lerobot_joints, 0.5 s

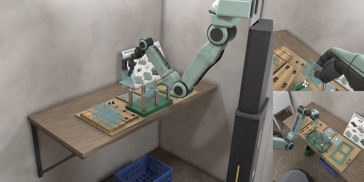R joints 8 24 112 -4 -96 5, 676 -75 1122, 5 0 -100, 97 -26 5, 0, tips 20 47 148, 31 64 150, 8 64 150, -13 52 67. Torso joints 770. Base. Camera -383 1640 1913, 46 -79 -41, -86 -50 0
{"j1.pos": 7.6, "j2.pos": 23.8, "j3.pos": 111.8, "j4.pos": -4.2, "j5.pos": -96.1, "j6.pos": 5.4, "grip.pos": 0, "thumb_x.pos": 19.5, "thumb_y.pos": 47.0, "thumb_z.pos": 148.1, "index_x.pos": 30.7, "index_y.pos": 64.3, "index_z.pos": 149.9, "middle_x.pos": 8.0, "middle_y.pos": 64.0, "middle_z.pos": 149.6, "ring_x.pos": -13.4, "ring_y.pos": 52.2, "ring_z.pos": 67.5, "t1.pos": 770.0, "forward.pos": 0.0, "left.pos": 0.0, "turn_left.pos": 0.0}

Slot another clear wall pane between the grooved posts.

{"j1.pos": 14.9, "j2.pos": 21.0, "j3.pos": 115.4, "j4.pos": -0.1, "j5.pos": -96.7, "j6.pos": -0.2, "grip.pos": 0, "thumb_x.pos": 20.6, "thumb_y.pos": 60.3, "thumb_z.pos": 143.7, "index_x.pos": 29.3, "index_y.pos": 57.7, "index_z.pos": 147.0, "middle_x.pos": 7.7, "middle_y.pos": 56.9, "middle_z.pos": 146.2, "ring_x.pos": -13.4, "ring_y.pos": 52.3, "ring_z.pos": 67.5, "t1.pos": 770.0, "forward.pos": 0.0, "left.pos": 0.0, "turn_left.pos": 0.0}
